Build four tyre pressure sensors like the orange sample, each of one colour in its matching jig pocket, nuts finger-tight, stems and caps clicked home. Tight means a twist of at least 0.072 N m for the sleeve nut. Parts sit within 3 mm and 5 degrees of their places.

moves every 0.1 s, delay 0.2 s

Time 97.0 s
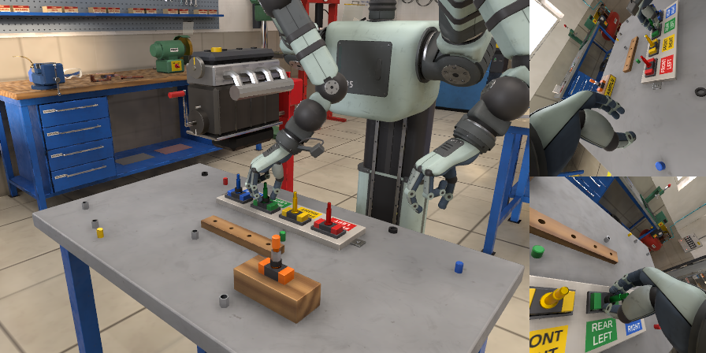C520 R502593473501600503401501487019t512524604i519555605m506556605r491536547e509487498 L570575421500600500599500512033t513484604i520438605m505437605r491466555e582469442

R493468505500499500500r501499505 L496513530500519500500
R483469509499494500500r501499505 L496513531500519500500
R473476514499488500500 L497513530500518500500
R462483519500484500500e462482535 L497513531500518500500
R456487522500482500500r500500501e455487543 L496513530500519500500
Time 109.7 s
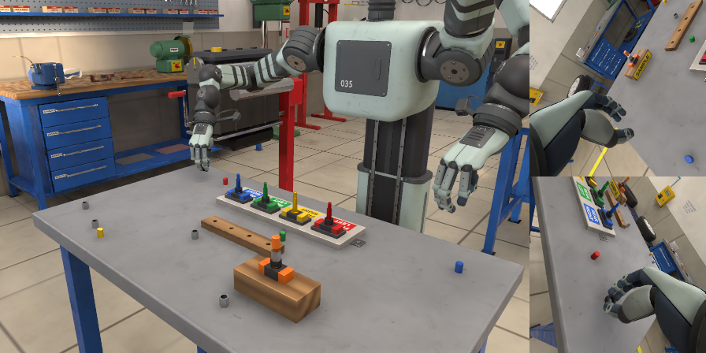C520 R462594537500600501485501401012t512527604i520551606m505551605r492534552e489543619 L572565401500600501584499553022t512478605i520444605m505444605r491466555e591461447

R529489460500482500500
R527491465500484500500t500506499i500496499m500498500r500501499
R525491467499485500500t500507498i499495498m500497499r500501498e464422456
R527490465499484499500e470428442
R531490460499483499500e476446435
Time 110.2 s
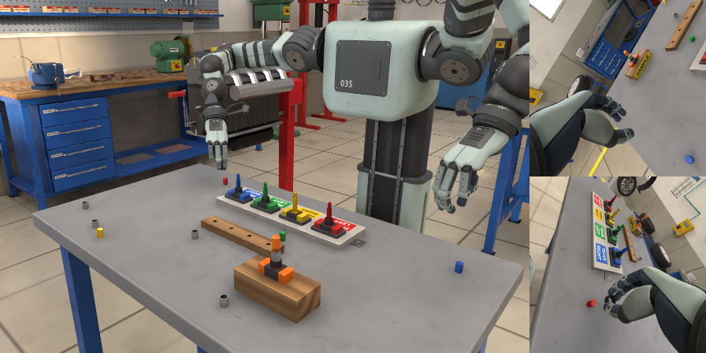C520 R475588517499600502514502401011t512527604i520550606m505551605r492534550e468514602 L572566401500600501585499553022t512478605i520444605m505444605r491466555e590461447

R533489456499482499500m500497499r500501499e483461430
R534488455499481500500e490471431
R534488455499480500500e496478433
R534488455499480499500e502483435
R533488456500481499500t501506499i500496499e507488438
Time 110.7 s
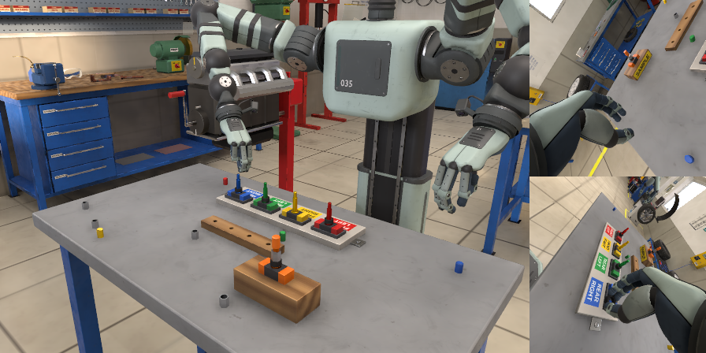C520 R491583496499600501544501410011t512527604i519550605m505551605r492536548e460493568 L572566401500600501584499553022t512478605i520444605m505444605r491466555e591461447

R533488456500481500500t501505499i500497499m500498499
R533488457499481500500r500500501
R533489457499481500500m500499500
R531492459500481499500t500505499
R527497464500483499500
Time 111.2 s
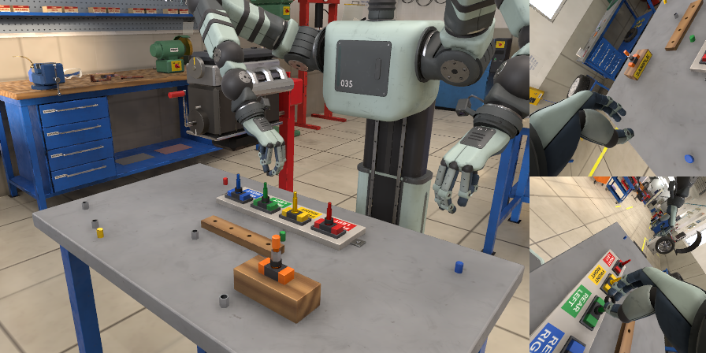C520 R508577472500600501572501431011t512526604i520550605m505550605r492536548e467487538 L572566401500600501584499553022t512478605i520444605m505444605r491466555e591461447

R517506477499489500500
R508513490499496500500t501507498i499496499m500497499
R501510499r500500499
R499503502t501505499i499497499m500498499
hold
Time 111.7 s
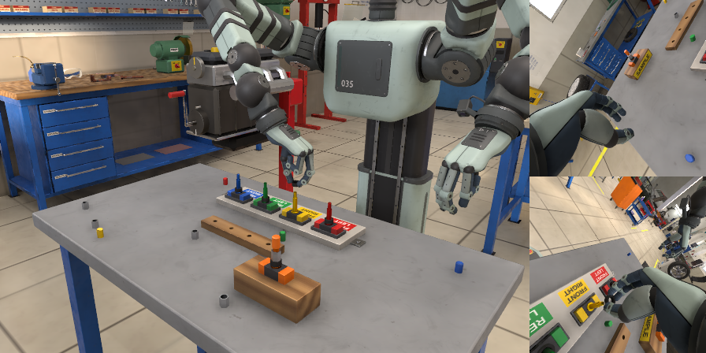C520 R518579459500600501585501447011t512527604i520550605m505551605r492536549e473489524 L573566401500600501585499553022t512478605i520444605m505444605r491466555e591461447

Rr500500501
hold
hold
R500500502
hold
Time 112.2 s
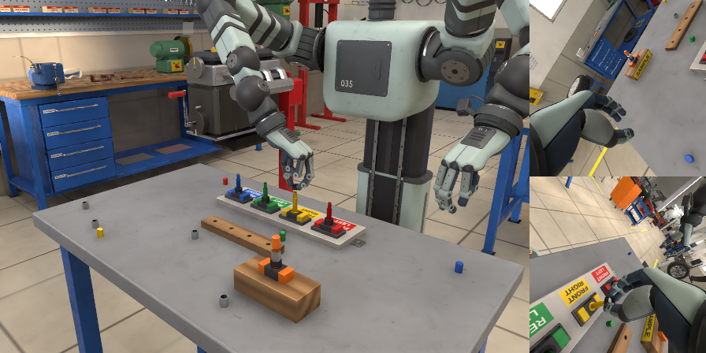C520 R517580459500600501585500447011t512526604i520550605m505551605r492536549e473490524 L572566401500600501585499553022t512478605i520444605m505444605r491466555e591461447

hold
R499499502
hold
hold
R500501501501500502500
R500502502502500505500
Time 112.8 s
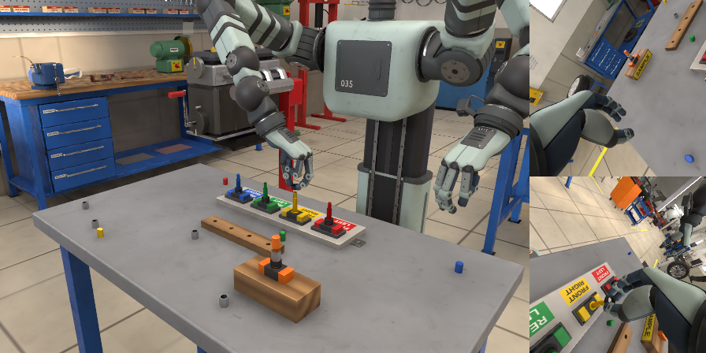C520 R517580459500600501585500447011t512526604i520550605m505551605r492536549e473490524 L572566401500600501584499553022t512478605i520444605m505444605r491466555e591461447

R500503502502500505500
R501503502501500503500
R500503501
R500503501
R500505501
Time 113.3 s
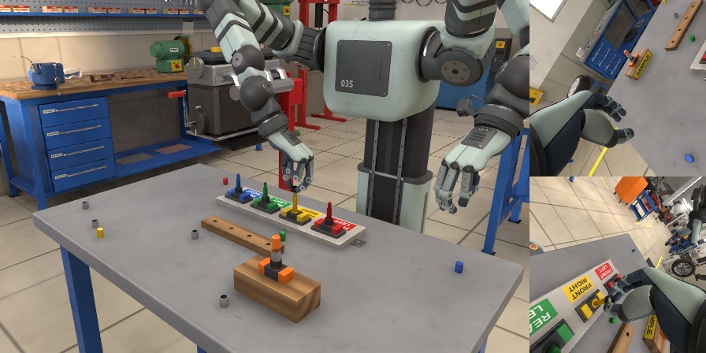C520 R517581460495600503584506447011t512526604i520550605m505551605r492536549e475489522 L573566401500600501584499553022t512478605i520444605m505444605r491466555e591461447

R500507501
R500508501
R500508501e497509498
R500509501
R500512501
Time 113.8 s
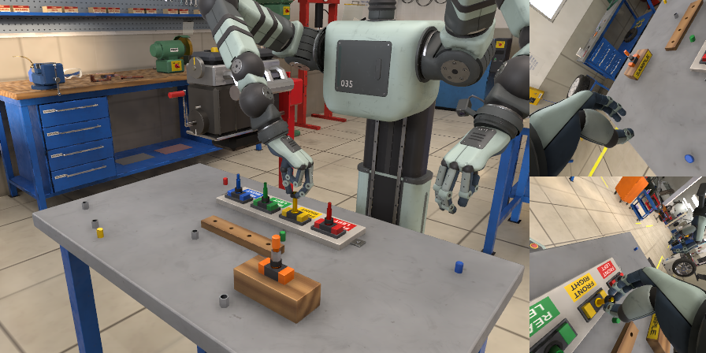C520 R517585460495600503584506447011t512526604i520550605m505551605r492536549e475491521 L572566401500600501585499553022t512478605i520444605m505444605r491466555e591461447

R500514502
R501513502t499505499r500499500
R500510501
R500507501
hold
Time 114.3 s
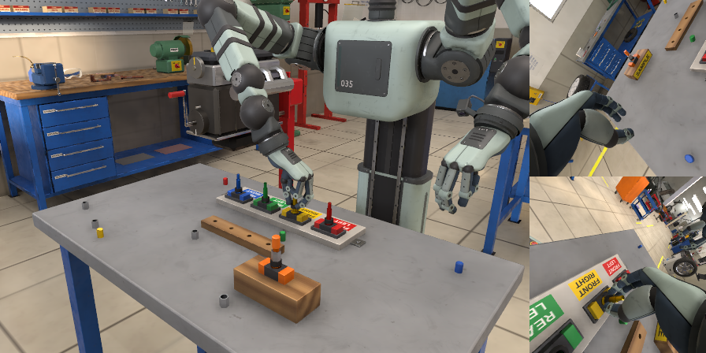C520 R517591460495600503584506447011t512526604i520550605m505551605r492535549e474495519 L572566401500600501584499553022t512478605i520444605m505444605r491466555e591461447

R500501502
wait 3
Rt501505499
Rt501502499i500499500m500499500
R500499501t500499500i500501500m500501500
hold
Rt500499500i500501500m500501500
Rt500499500i500501500m500501500
Rt500498500i500502500m500502500
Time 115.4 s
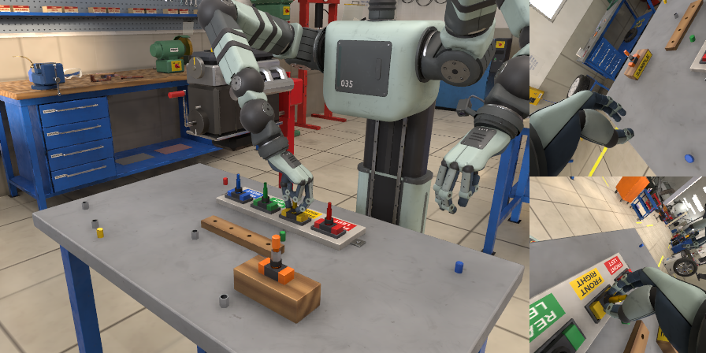C520 R517592460495600503584506447013t511525604i520551605m505552605r492535549e474496518 L572566401500600501585499553022t512478605i520444605m505444605r491466555e591461447

Rt500495500i500506500m500506500r500500501
R500498502t501494500i500508500m500507500r500499503
R500492502r500499504
R499483501r500499505
R495474500
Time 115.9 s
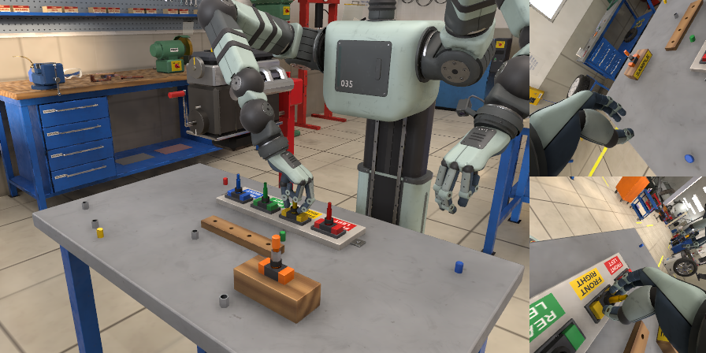C520 R517592460495600503584506447022t511521604i520556605m505557605r492535550e474496518 L572566401500600501585499553022t512478605i520444605m505444605r491466555e591461447

R488470498
R476475495500500499500r500500501
R464484492499501498500
R454496489
R451506488499501498500
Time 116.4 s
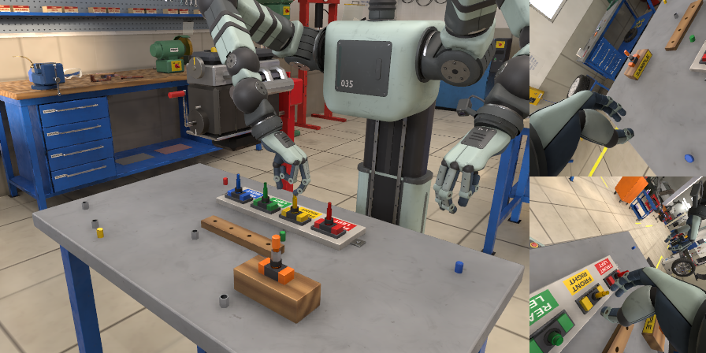C520 R512581458495600503584506447028t512519604i520560605m505560605r492534555e474489523 L573566401500600501585499553022t512478605i520444605m505444605r491466555e591461447

R449511488499501498500
R450511488499502498500
R451511488499502499500
R452512488498501499500
R454516489
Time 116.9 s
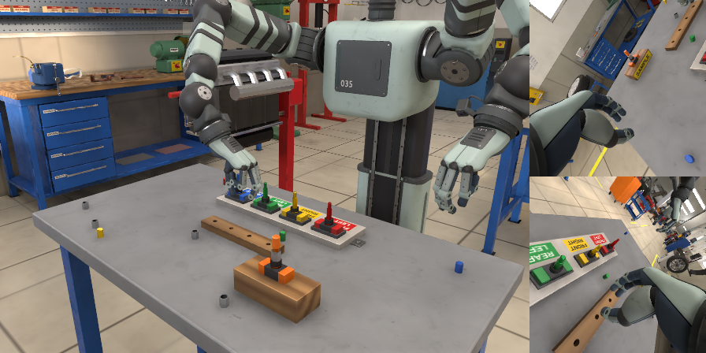C520 R484584451499600502583502444028t512519604i520560605m505560605r492534555e470499522 L572566401500600501585499553022t512478605i520444605m505444605r491466555e591461447

R460520491499501499500
R475521494
R489519498
R498510501
R501503502
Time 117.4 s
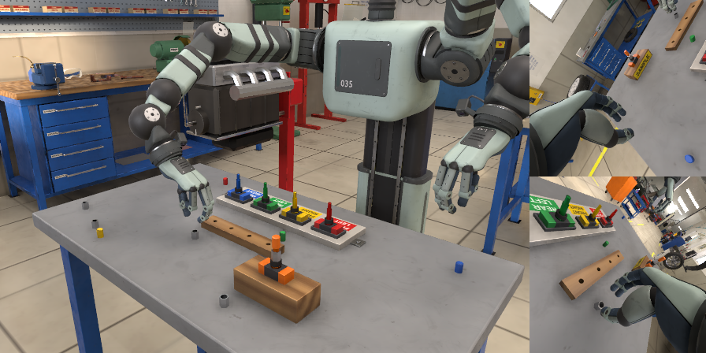C520 R466593446501600500583499444028t512519604i520560605m505560605r492534555e471513516 L572566401500600501584499553022t512478605i520444605m505444605r491466555e591461447

hold
hold
R501504501t501502500i500499500m500499500
R502509500t501505500i500495500m500495500
R502511501t501509500i500492500m500492500
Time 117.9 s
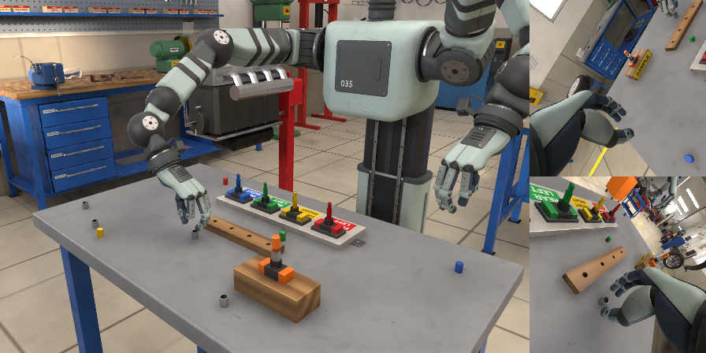C520 R465595446500600500583500443028t512519604i520560605m505560605r492534555e472515516 L572566401500600501584499553022t512478605i520444605m505444605r491466555e591461447

R501508501t500508500i500492500m500492500
R501504502t500504499i500498499m500499499
Rt500499500i500499500m500499500
Rt500502500i500497500m500497500
Ri500497501m500497501
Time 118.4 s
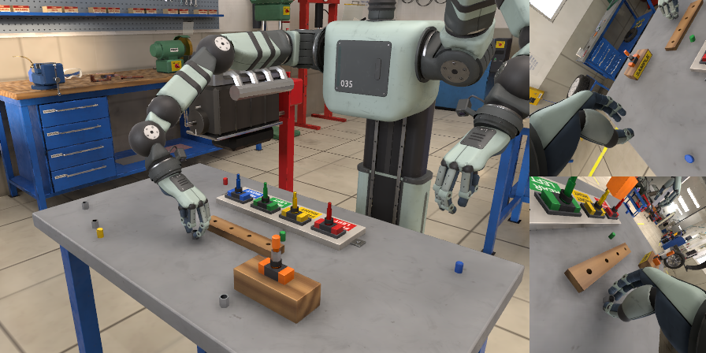C520 R466600445500600500583500444012t513527604i520552605m505552605r492534555e473518515 L572566401500600501585499553022t512478605i520444605m505444605r491466555e591461447

Rt500504500i500496500m500497500
R500498502t500503499i500498499
R501492502t500507498i499497499m500497499r500500498
R502484505t501511496i499496498m500495497
R507477514500498500500t501510497r500500497
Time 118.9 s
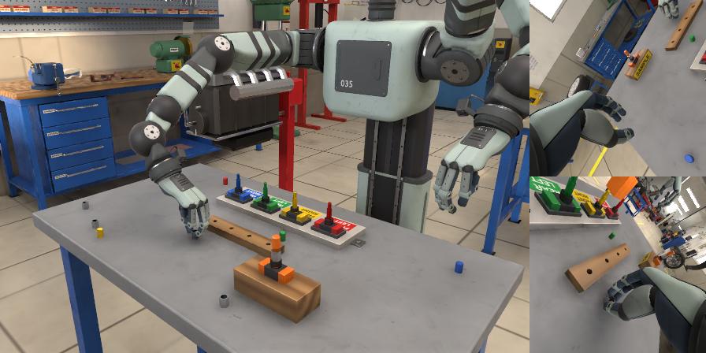C520 R465600445500600500583500443009t513528604i520550605m505550605r492534555e472518515 L572566401500600501585499553022t512478605i520444605m505444605r491466555e591461447

R512474526500496500500i499494498m500495498
R517474536500495500500r500500498e486466530
R520477542500494500500r500500498e487467535
R521478545500494500500r500500498
R520479545500494500500
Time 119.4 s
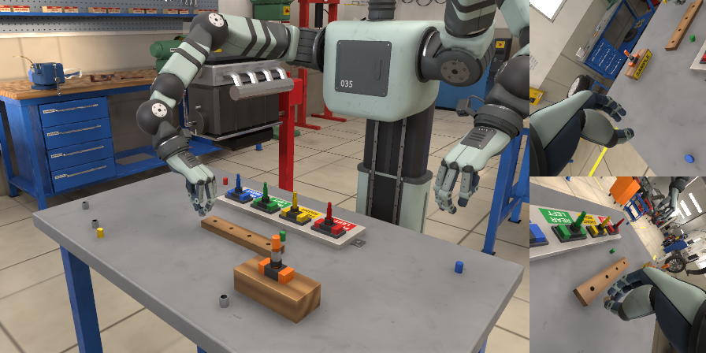C520 R471588456500600500585500448006t513530604i520549605m505549605r492534552e466501528 L572566401500600501585499553022t512478605i520444605m505444605r491466555e591461447

R521480544500494500500r500500498
R521481544500493500500
R521483544500493499500
R519488540501494499500r500501499
R512499527501496500500
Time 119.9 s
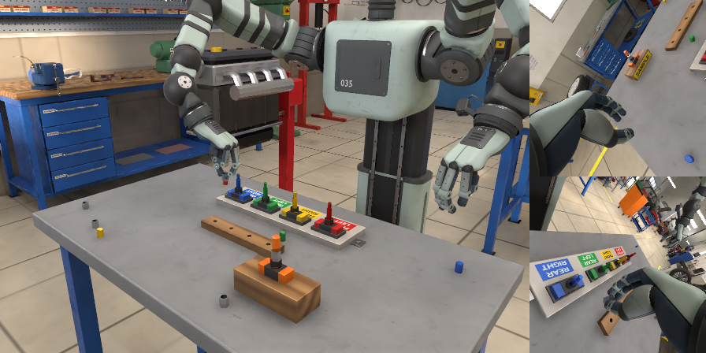C520 R480578477500600499590500457006t513530604i520549605m505549605r492534549e465488543 L572566401500600501585499553022t512478605i520444605m505444605r491466555e591461447

R506509513
R502509503r500501499
hold
hold
hold
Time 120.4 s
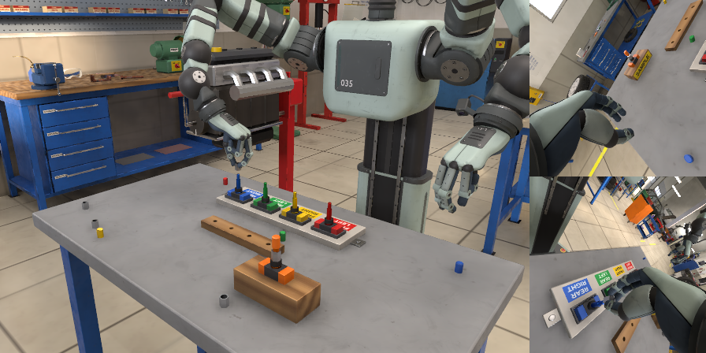C520 R485578488500600499593500462006t513530604i520549605m505549605r492535548e465485550 L572566401500600501584499553022t512478605i520444605m505444605r491466555e591461447

hold
hold
R500502501
R500505500500500499500
R501507500
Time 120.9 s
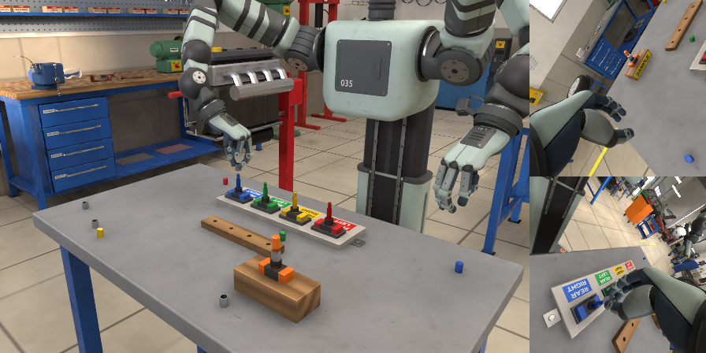C520 R485578488500600500592500462006t513530604i520549605m505549605r492535547e465485550 L572565401500600501584499553022t512478605i520444605m505444605r491466555e591461447

R501507501
R500506501
R500506501
R501505501
R501503501
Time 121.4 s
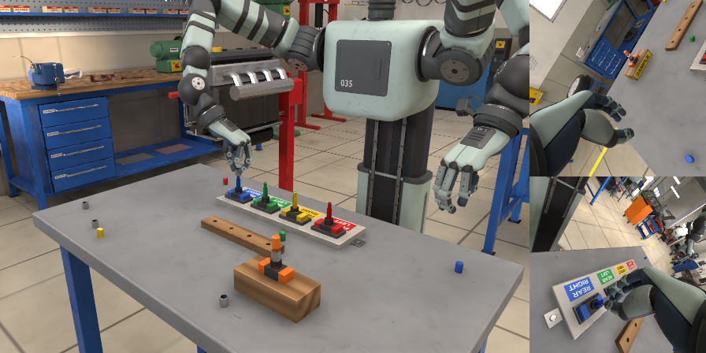C520 R485581488501600500593499462006t513530604i520549605m505549605r492535547e464487549 L572566401500600501585499553022t512478605i520444605m505444605r491466555e591461447

hold
hold
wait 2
R501500500499500500500
hold
R501502500
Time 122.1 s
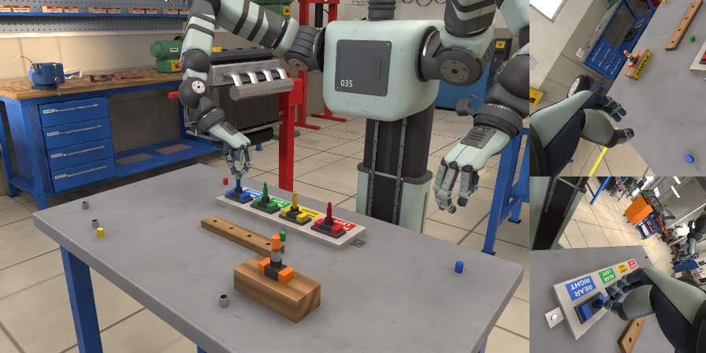C520 R485583488501600499592499462006t513530604i520549605m505549605r492535547e464487548 L572566401500600501585499553022t512478605i520444605m505444605r491466555e591461447

R501505501
R501508501
R500510501
R500510501
R501508501
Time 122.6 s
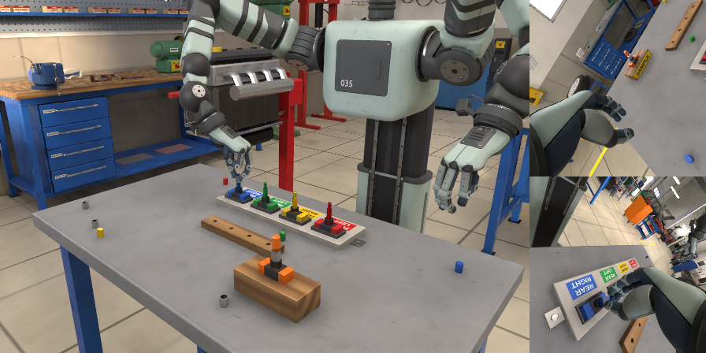C520 R486586488501600499593499462006t513530604i520549605m505549605r492535547e463489548 L572566401500600501585499553022t512478605i520444605m505444605r491466555e591461447

R501505501
hold
hold
hold
R501501500500507500500
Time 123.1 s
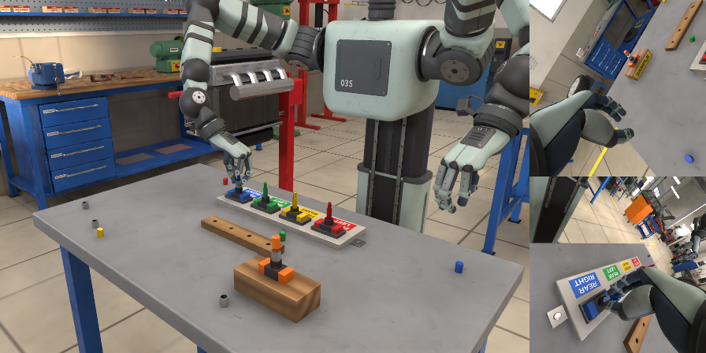C520 R486589488501600499592499462006t513530604i520549605m505549605r492535547e463491546 L572566401500600501585499553022t512478605i520444605m505444605r491466555e591461447

R501501501500517500500e494507517
R500501501500532500500
R500502502500545500500
R500501502500552500500
R501501501500554499500
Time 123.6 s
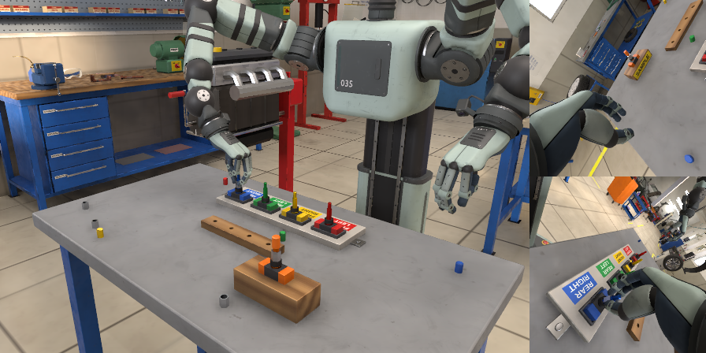C520 R486589488501600499576499435006t513530604i520549605m505548605r492536547e461492553 L572566401500600501585499553022t512478605i520444605m505444605r491466555e591461447

R501502501500554499500
R501502501500552499500e500501493
R501502501500546499500
R501502501500539500500
R501502501500536500500
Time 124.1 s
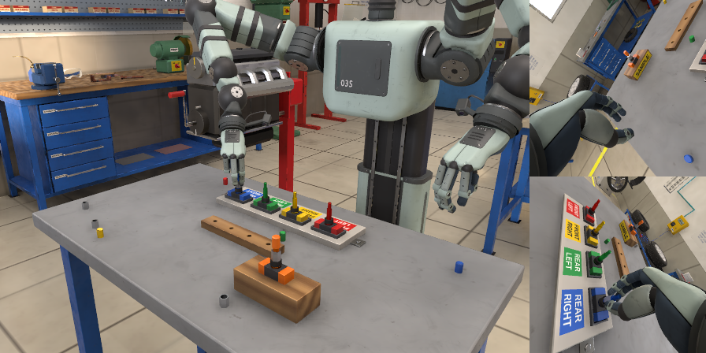C520 R486589488501600499493499400006t513530604i520549605m505548605r492536547e460494561 L572566401500600501584499553022t512478605i520444605m505444605r491466555e591461447

R501502501500533500500
R501502501500532500500
R501502501500531500500
R501501501500533500500
R501501501500536500500e544498444
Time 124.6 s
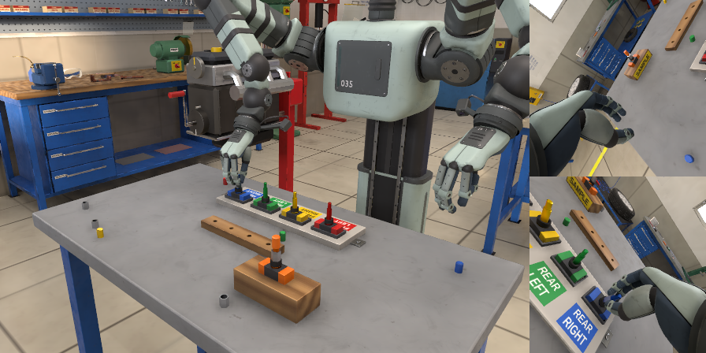C520 R486589488501600498438499421006t513530604i520549605m505548605r492536547e469485536 L572566401500600501584499553022t512478605i520444605m505444605r491466555e591461447

R501501501500539500500
R501502501500544499500
R500502501500550499500
R501502501500553499500e526506478
R501502501500554500500
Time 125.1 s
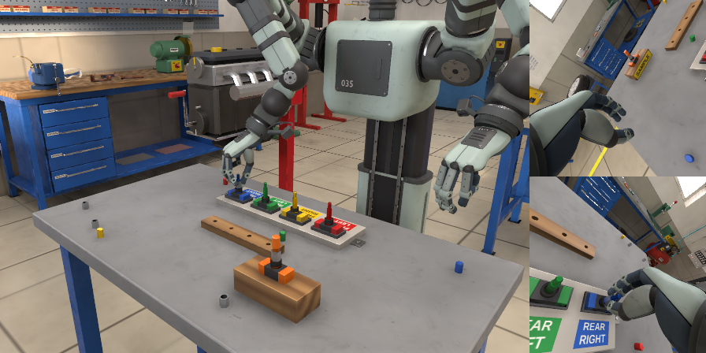C520 R486589488501600499401501487006t512530604i520548605m505548605r492536547e492483509 L573566401500600501585499553022t512478605i520444605m505444605r491466555e591461447

R501502501500554499500e510511488
R501502501499553499500e505512491
R501502501499551499500
R501502501500546499500e499512494
R501502501500532499500
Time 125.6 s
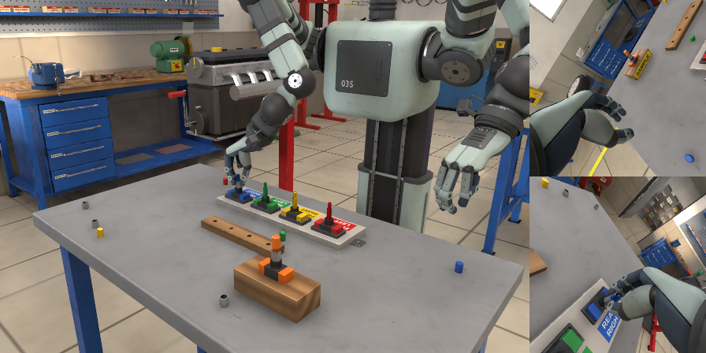C520 R486589488500600498431501572006t512530604i520549605m505549605r492536547e497487503 L572566401500600501585499553022t512478605i520444605m505444605r491466555e591461447

R501501501500515499500t502509497r499501499
hold
hold
Rt501506498i499497499m500497499
R500501501t500501500i500499500m500499500
